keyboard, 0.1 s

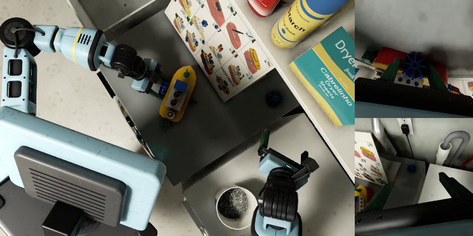R 301 800 -12, 35 70 62, 87 1 -49, 110. L -56 1030 192, 54 78 -30, 38 10 92, 59. Base. Camera 1069, 0 100 8, 100 0 0

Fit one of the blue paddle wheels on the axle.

L> d1 x11
